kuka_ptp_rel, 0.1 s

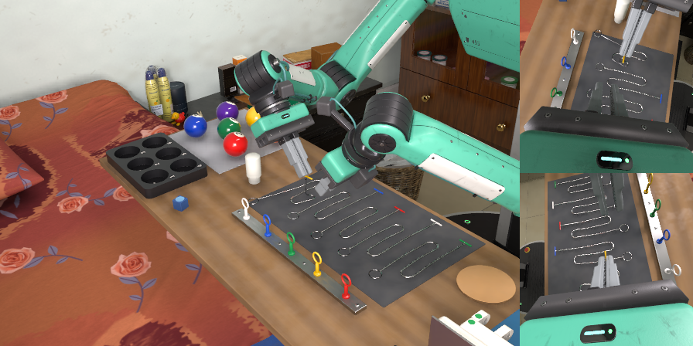R joints 41 12 -27 87 -115 97 -54, 626 -29 78, -6 64 -77, 100 9 0, 2. L joints 43 20 -32 94 -115 90 -37, 639 66 96, 10 -59 -80, -98 -18 0, 14. Torso joints 529. Camera 1167 804 672, -40 -76 -51, -86 50 -6

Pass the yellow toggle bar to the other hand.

R: PTP_REL {A1 1.43, A2 -0.84, A3 -0.09, A4 -2.43, A5 0.83, A6 -0.01, A7 -1.23}
R: GRIP(0.1)
L: PTP_REL {A1 0.10, A2 -0.19, A3 -0.16, A4 -0.15, A5 -0.13, A6 -0.10, A7 0.08}
